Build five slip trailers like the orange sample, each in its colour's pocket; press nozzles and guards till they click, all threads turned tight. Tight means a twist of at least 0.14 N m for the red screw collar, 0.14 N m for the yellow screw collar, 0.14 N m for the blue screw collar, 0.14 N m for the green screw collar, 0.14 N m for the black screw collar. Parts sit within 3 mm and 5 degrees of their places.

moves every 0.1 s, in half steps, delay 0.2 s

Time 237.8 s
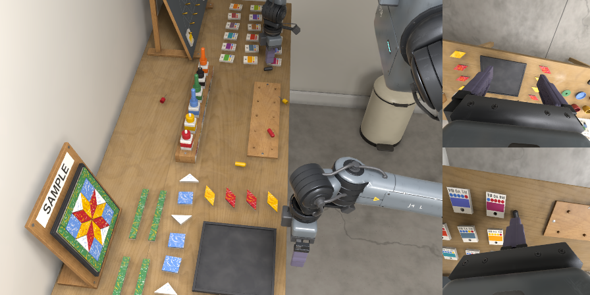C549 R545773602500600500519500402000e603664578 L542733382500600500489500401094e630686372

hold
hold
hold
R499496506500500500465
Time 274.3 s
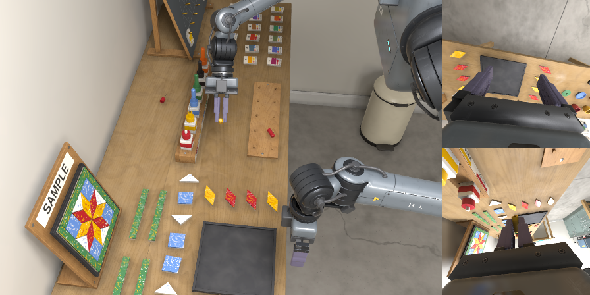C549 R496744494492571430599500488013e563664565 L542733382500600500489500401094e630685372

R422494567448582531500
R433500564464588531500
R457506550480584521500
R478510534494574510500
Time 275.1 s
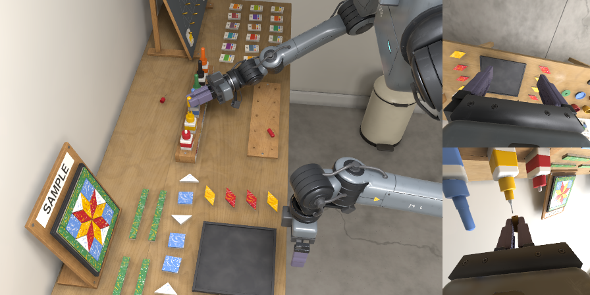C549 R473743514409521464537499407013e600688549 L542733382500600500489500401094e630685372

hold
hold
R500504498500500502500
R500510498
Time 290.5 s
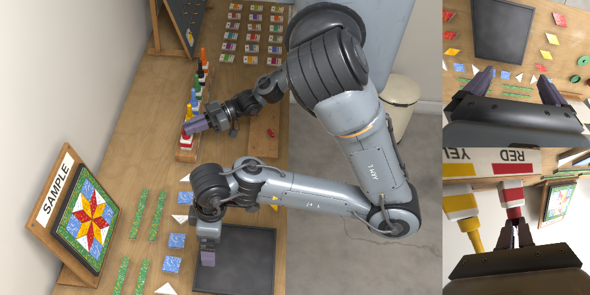C549 R470755495408521467533500406014e588687534 L493733382500600500489500401094e581685373

R507530502
R507532502503500489500
R507530502
R505522503504502491500
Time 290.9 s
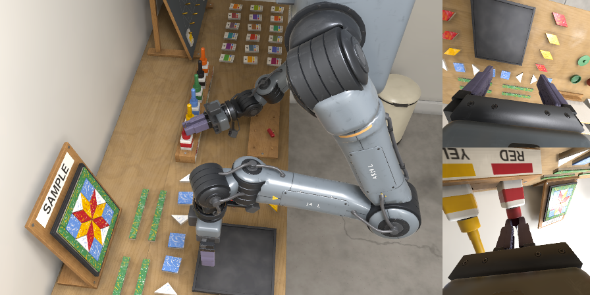C549 R470755495408520467533500406014e587687534 L493733382500600500489500401094e581685373

R502512501503502495500
R502504501501500498500
R500496500
hold
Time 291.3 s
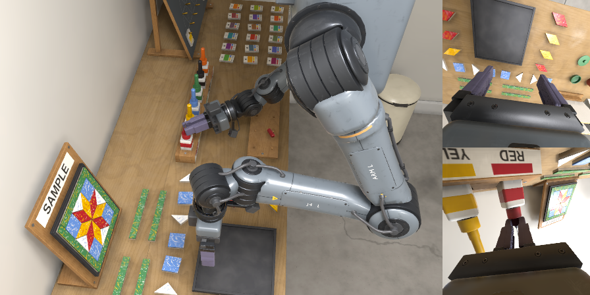C549 R470755495408520467533500406014e588687534 L493733382500600500489500401094e581685373

R500496500
hold
hold
hold
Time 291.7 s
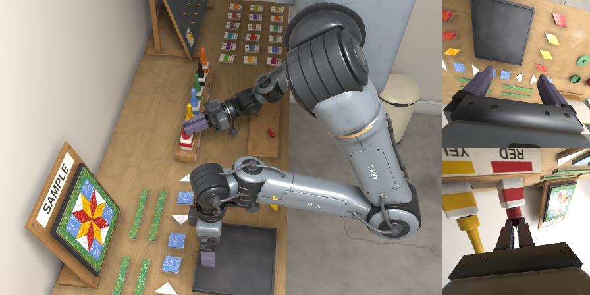C549 R470755495408521467534500406014e588686534 L493733382500600500489500401094e581685373

hold
hold
R502502501
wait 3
R500502500500502500518
R500504500
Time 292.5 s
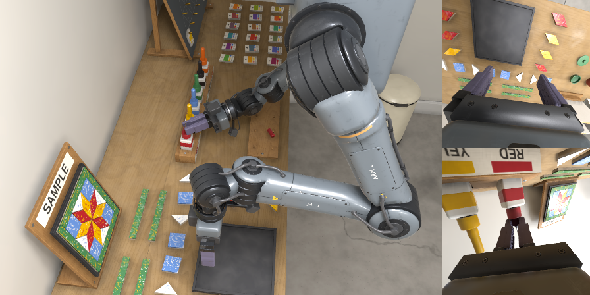C549 R470755495408521467534500406014e588686534 L493733382500600500489500401094e581685373

R500504500500500500500
R502498501500498500500
R509482502500494500500
R513460503501488498500
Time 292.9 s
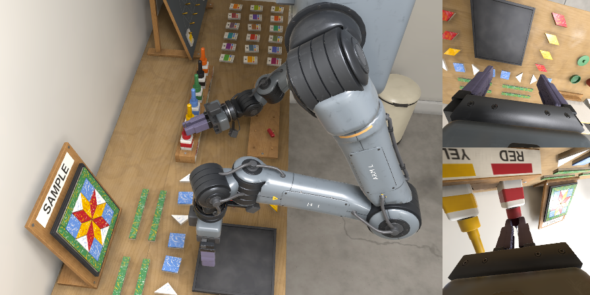C549 R470755495408521468533500406015e588687534 L493733382500600500489500401094e581685373

R505434503505474488500
R492420502511462477500
R470446497524458461500
R455484492537458448500
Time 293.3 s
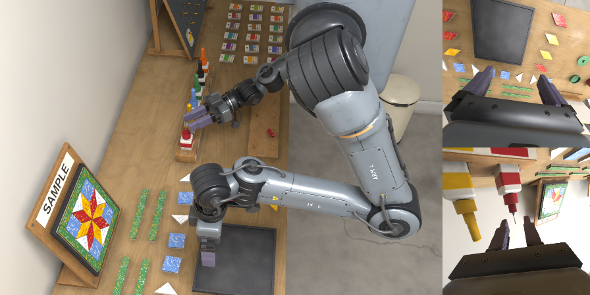C549 R472747495413525458543500410032e590682544 L493733382500600500489500401094e581685373

R456504496543460446500
R466510506544464452500
R479512507544466461500
R491508506540462470500
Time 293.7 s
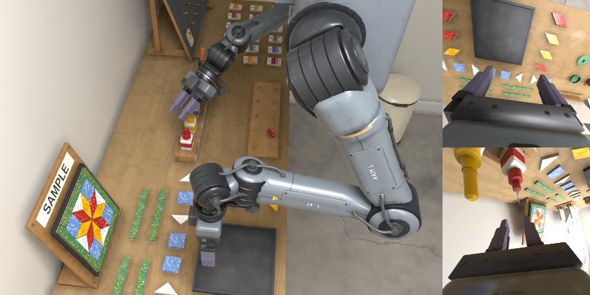C549 R464740494444563446569500428032e569677564 L493733382500600500489500401094e581685373

R499504504528462479500
R502502501514468488500
R504502499505478495500
hold
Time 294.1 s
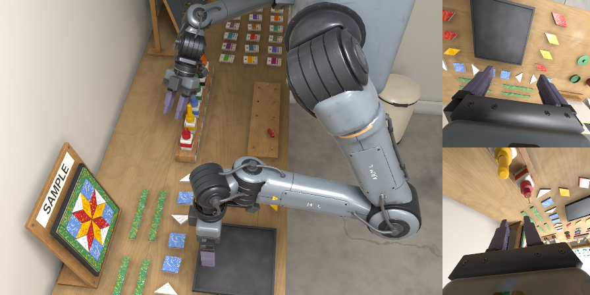C549 R462742496474586457586501449032e543677565 L493733382500600500489500401094e581685373

hold
hold
hold
R498500499
hold
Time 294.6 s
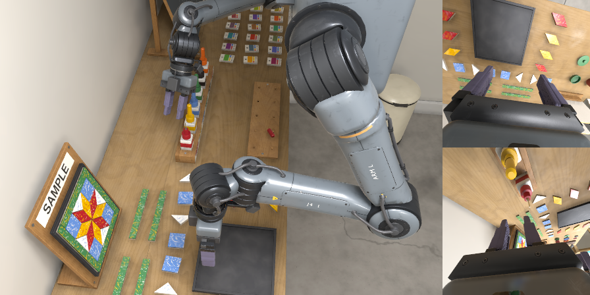C549 R462742496480588457591500458032e539677565 L493733382500600500489500401094e581685373

hold
hold
B497499500
B488494500
B475488500
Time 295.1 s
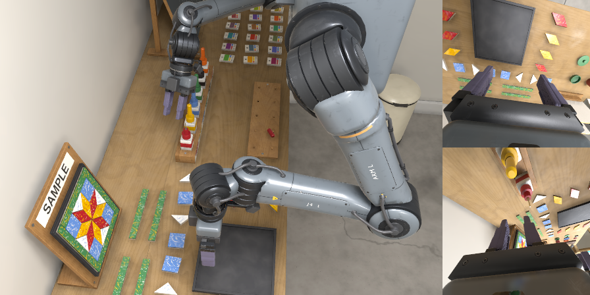C549 R462742496480588457591500458032e539677564 L493733382500600500489500401094e581685373

R507502502 B463482500
B455478501
B450475501
B449475500
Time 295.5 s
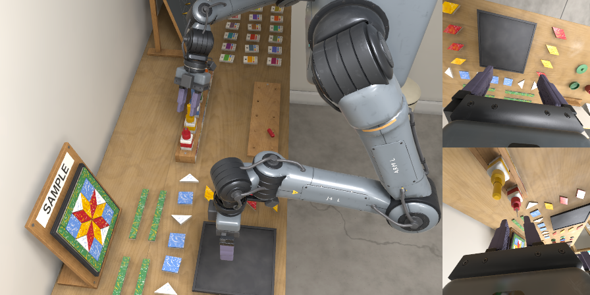C549 R475742500480588457591500458032e549677568 L506733386500600500489500401094e591685377

B452477500
B459480500
B469484500
B482491500
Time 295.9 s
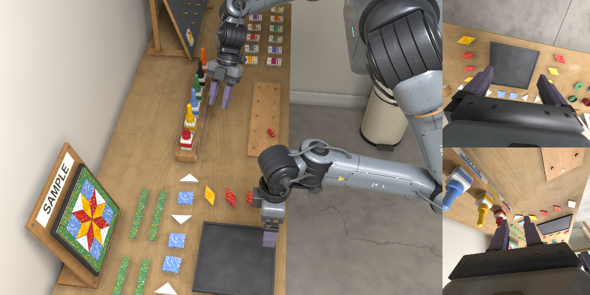C549 R498742508480588457591500458032e572677576 L530733395500600500489500401094e615685385

hold
hold
hold
hold
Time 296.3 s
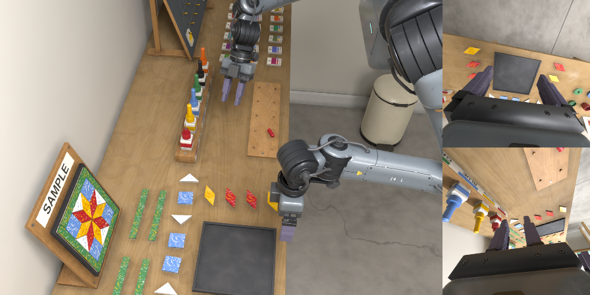C549 R505742511480588457591500458032e582677580 L537733397500600500489500401094e625685389

hold
hold
R517504502504504499467
R536510504507512496500
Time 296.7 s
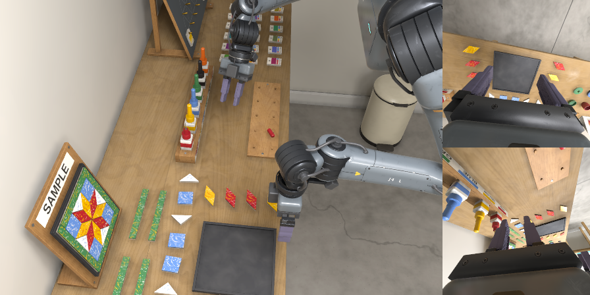C549 R505742511480588457591500458032e581677580 L536733397500600500489500401094e624685388

R559528506516528490500
R575546511523542484500
R583558511526550479500
R583562511525554477500
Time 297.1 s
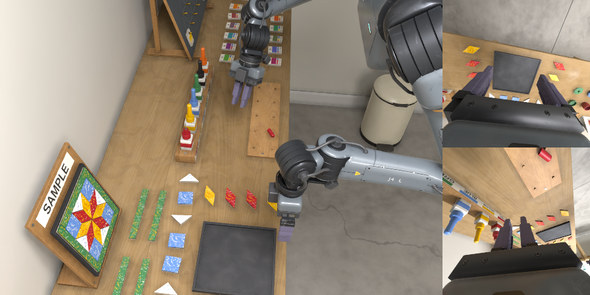C549 R515746512479592468583499444012e587677580 L536733397500600500489500401094e624685388

R582564509523552474500
R580564509520550473500
R567560506515540478500
R552552504510528483500
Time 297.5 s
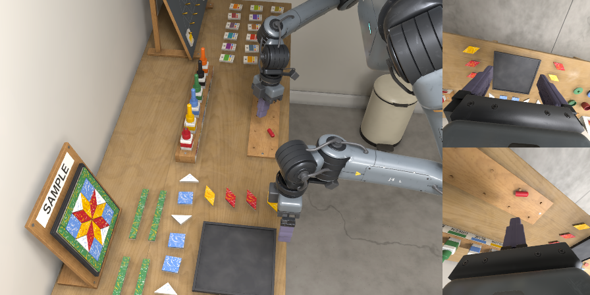C549 R533760515490599492554499416000e595682574 L536733397500600500489500401094e624685388

R532538505505516488500
R513524501
R504512501
hold
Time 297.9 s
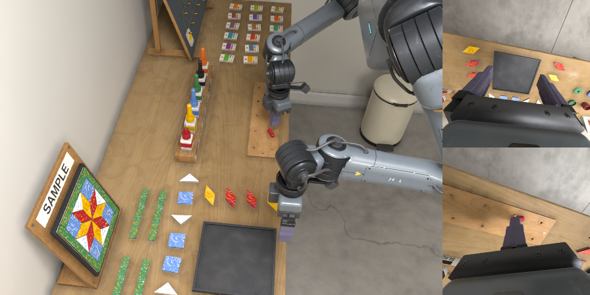C549 R543771515500600500537500407000e598687568 L536733397500600500489500401094e624685388

hold
hold
hold
R500512498
R498524499
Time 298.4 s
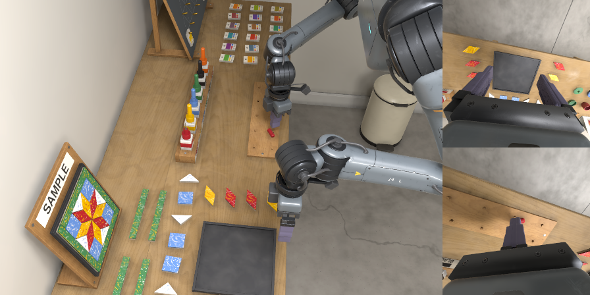C549 R543772515500600500538500407000e599686568 L536733397500600500489500401094e624685388

R498524500500502500500
R498520500
R500516500500500500500
R500510498
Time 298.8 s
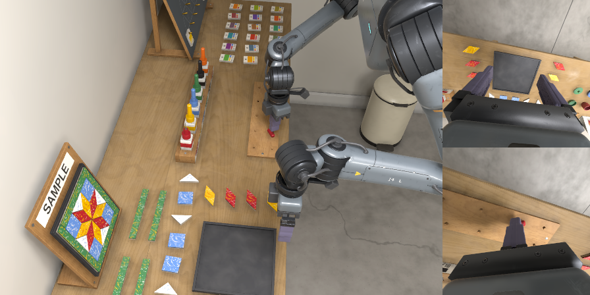C549 R543776515500600500537500407000e598686568 L536733397500600500489500401094e624685388

R495506497
R491506496
R484504492
R475504490
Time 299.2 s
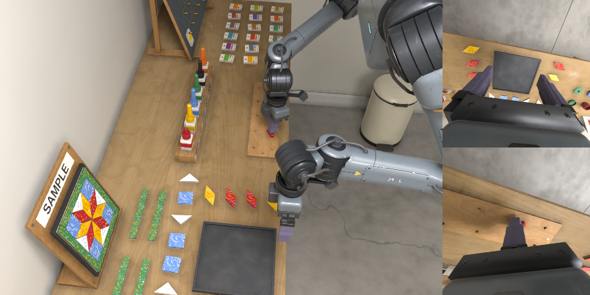C549 R542777515500600500537500407000e597687568 L536733397500600500489500401094e624685388

R471506489
R472506488
R477504489
R480506493
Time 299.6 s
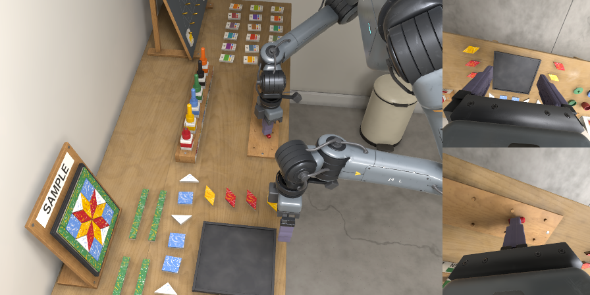C549 R536777513500600500537500407000e594688564 L536733397500600500489500401094e624685388

R488504495
R495506497
hold
hold
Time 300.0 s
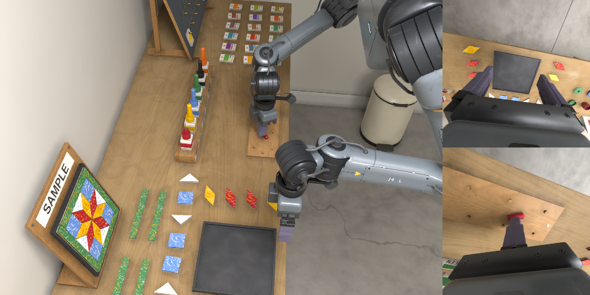C549 R532777511500600500537500407000e590690561 L536733397500600500489500401094e624685388

hold
R504498501500500500529
R504492501500498500500
R502486500500486500500
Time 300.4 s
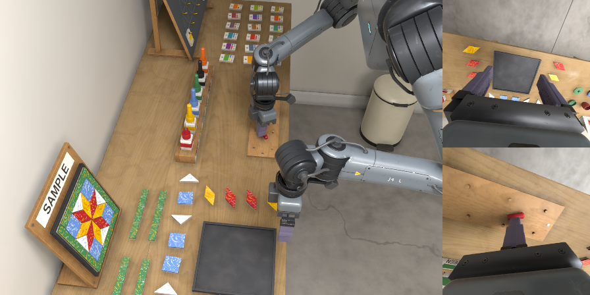C549 R532777511500600500537500407000e590690561 L536733397500600500489500401094e624685388

R500482500500468500500
R502484500501440498500
R506488501503414495500
R506492501505400497500
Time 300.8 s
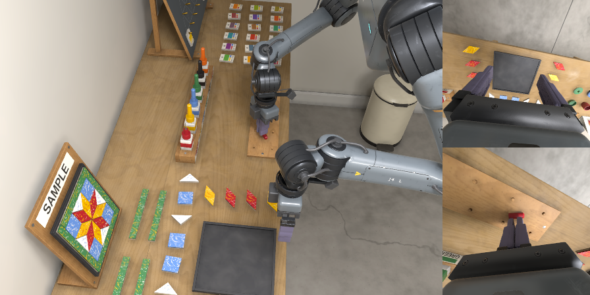C549 R533774511500600500554500416013e589689562 L536733397500600500489500401094e624685388

R507496502507396496500
R507498502507396496500
R505498503510400498500
R505500503513414501500
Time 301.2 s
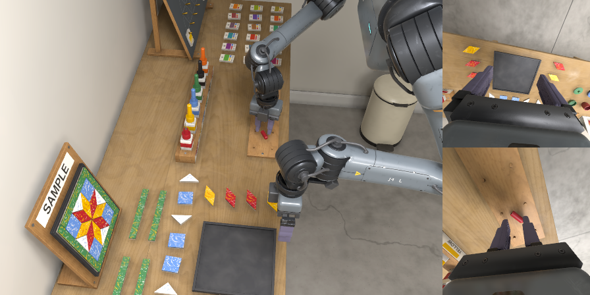C549 R534773511501600505597500477029e580686566 L536733397500600500489500401094e624685388

R506502501515432503500
R507504502515462503500
R502506501514490505500
hold
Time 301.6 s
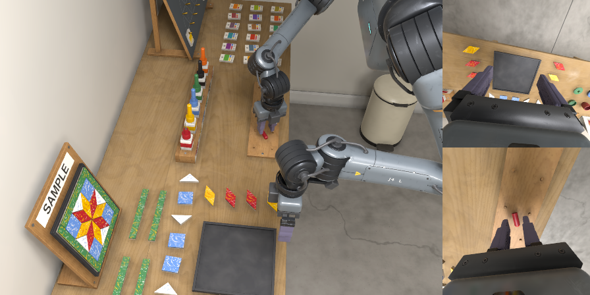C549 R536773512495599515593500536029e572683568 L536733397500600500489500401094e624685388

hold
R499500502500500500500
hold
R500502500500500500504
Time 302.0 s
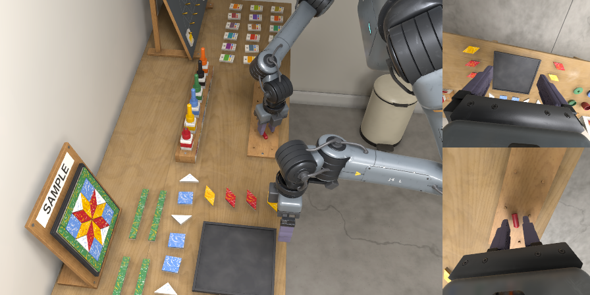C549 R536773512492598519593500537029e572683566 L536733397500600500489500401094e624685388

R500512498500502500500
R498522499502504500500
R498524499
R497522497500502500500
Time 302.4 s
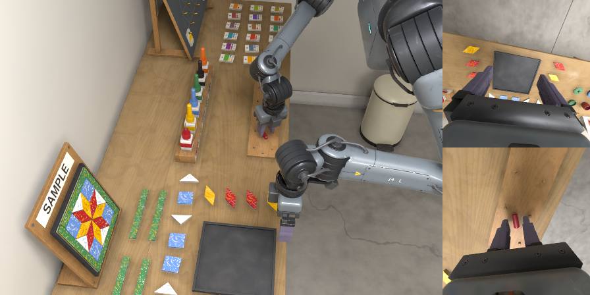C549 R536775512493598520593500536029e571683566 L536733397500600500489500401094e624685388

R498516499
R500508500
R500504500
hold
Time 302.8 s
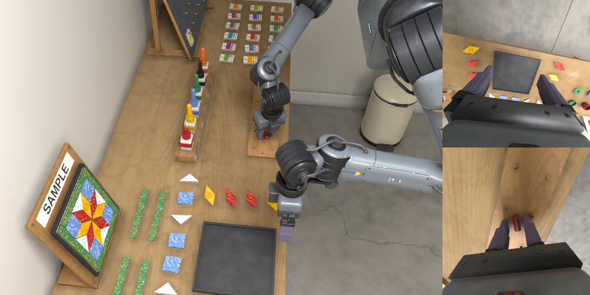C549 R535780512493598520594499535033e570684565 L536733397500600500489500401094e624685388

R500500500
hold
R500500500500500500467
hold
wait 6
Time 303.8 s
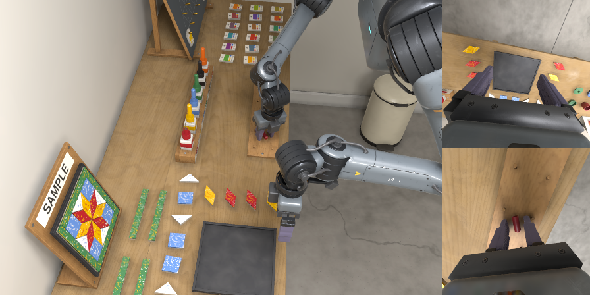C549 R535780512493598520594499535033e570684565 L536733397500600500489500401094e624685388

hold
hold
R500496500
R500480500
R502460500
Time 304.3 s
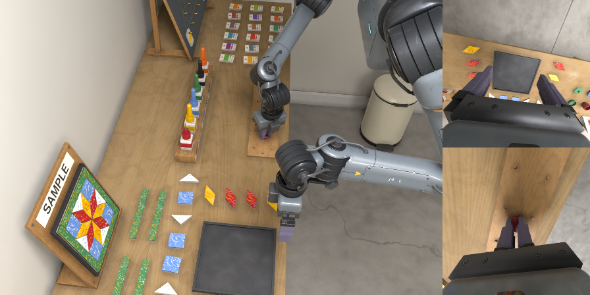C549 R535780512493598520594499535012e570684565 L536733397500600500489500401094e624685388

R500444500500494500500
R498438500500484500500
R496440501500468500500
R496444499500450500500e455468525
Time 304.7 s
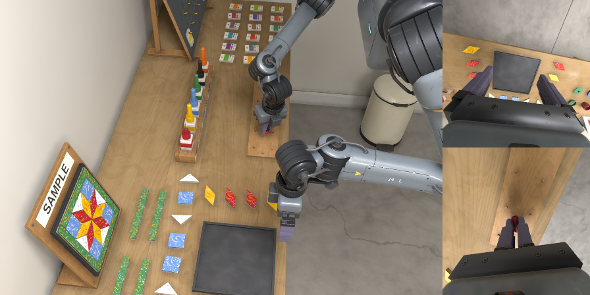C549 R535772511492598519593500537012e572684565 L536733397500600500489500401094e624685388

R496450499500426498500e431440547
R496452499499406496500e452434559
R501458496499396494500
R503466495499392494500
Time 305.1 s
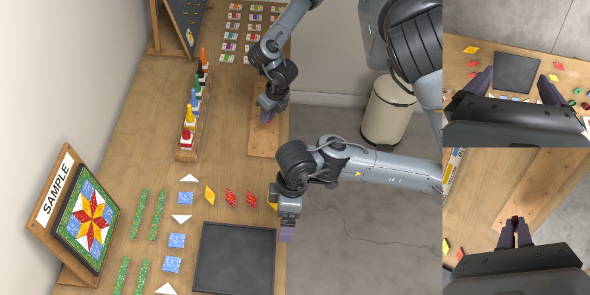C549 R534759511485598515572500570012e564677571 L536733397500600500489500401094e624685388

R499472496499394494500
R501474496498394492500
R503478495500392492500
R503482497502392493500
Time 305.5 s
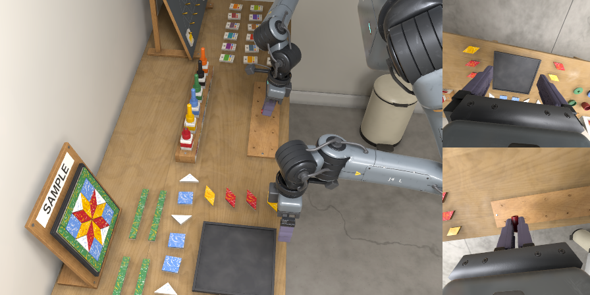C549 R534751510483599501498499600012e561665582 L536733397500600500489500401094e624685389

R501482498504392493500
R502484500507392494500
R502488501509394496500
R505490503512394497500
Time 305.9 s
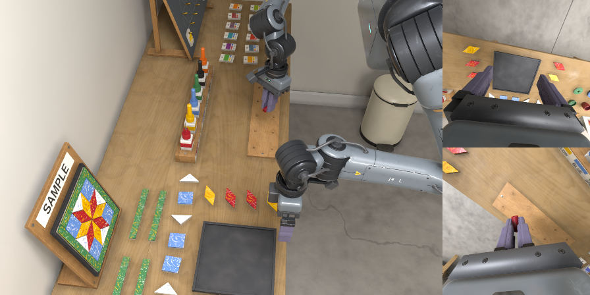C549 R535746509493599492425500566012e556658586 L536733397500600500489500401094e624685389

R502490501512392499500e443470475
R499492502513394501500e431456471
R495494503513394503500e439460469
R495498503514396507500e442460465
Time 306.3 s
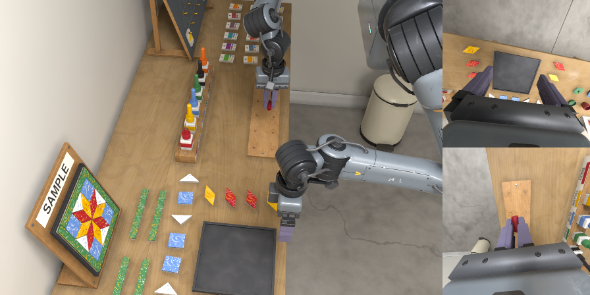C549 R536744510499600497401499489012e546653582 L536733397500600500489500401094e624685388

R482500504519400518500
R461498507521410528500e465480467
R423496512526446541500e467490458
R385496517527482551500e459494440
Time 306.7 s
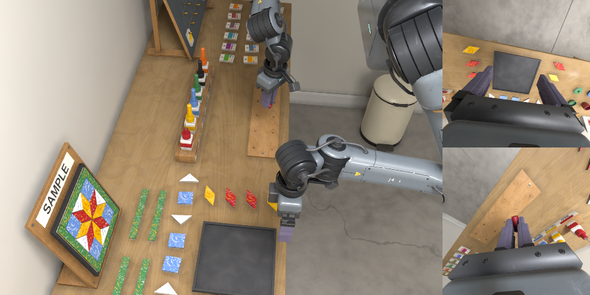C549 R533743511490599506439499421012e534645574 L536733397500600500489500401094e624686388

R386496515521498544500e456486438
R404494513514502534500e471488456
R434496510507502521500
R465498506504502509500
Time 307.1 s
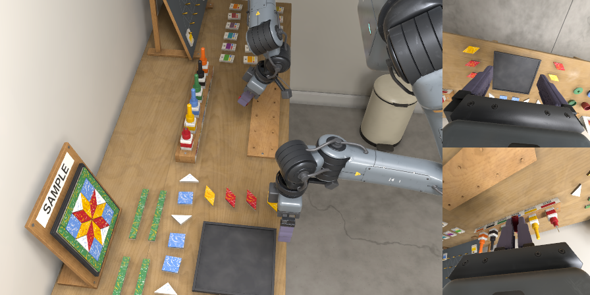C549 R513742514457588519461500408012e525642563 L536733397500600500489500401094e624685388

R484498502
R496500499
hold
hold
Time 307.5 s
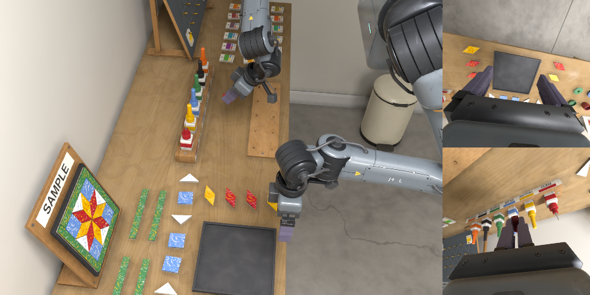C549 R503742515448582523460500408012e523641560 L536733397500600500489500401094e624685388

hold
R500500500493508489500
R500496500487520479500
R490486502477534464500
R484476500468546454500
